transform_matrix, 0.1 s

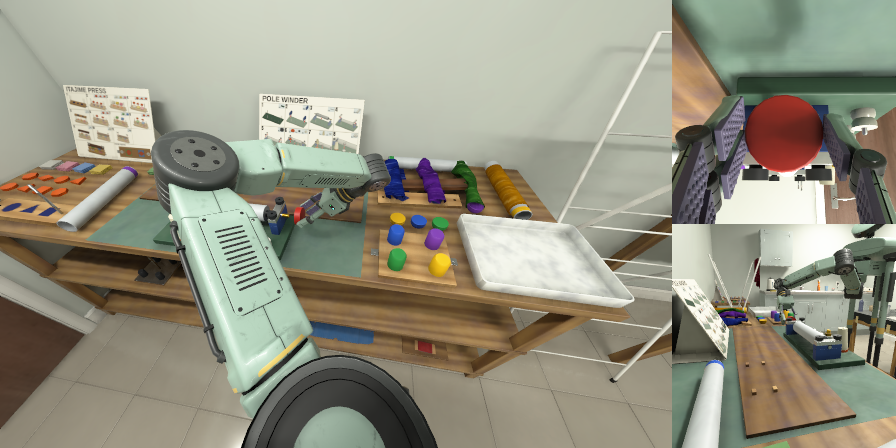R 727 109 73, 10 73 -67, -99 14 0, 54. Base. Head 2 45. Camera 237 2 530, 71 2 -71, 3 -100 0
matrix: -0.096 -0.990 0.104 0.727 -0.667 0.141 0.732 0.109 -0.739 0.001 -0.674 0.073; gripper: 0.054
base: 0.000 0.000 0.000
head: 0.032 0.785

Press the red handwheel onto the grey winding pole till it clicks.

matrix: -0.083 -0.992 0.096 0.727 -0.639 0.127 0.758 0.112 -0.764 0.002 -0.645 0.071; gripper: 0.045
